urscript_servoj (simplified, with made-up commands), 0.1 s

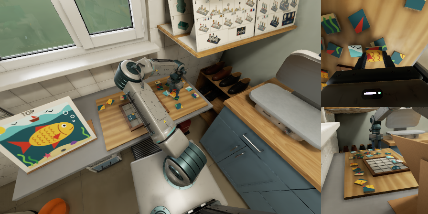R joints -25 62 -71 103 65 67 -7, 539 -186 908, 1 0 -100, -88 -47 0, 47. Torso joints 533. Camera -6 124 1537, 57 -21 -79, -35 -94 0
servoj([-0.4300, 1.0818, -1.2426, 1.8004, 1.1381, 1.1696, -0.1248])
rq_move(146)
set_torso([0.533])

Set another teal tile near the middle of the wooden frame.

servoj([-0.5749, 1.0263, -1.2194, 1.8688, 1.0998, 1.1211, -0.3410])
rq_move(169)
set_torso([0.534])
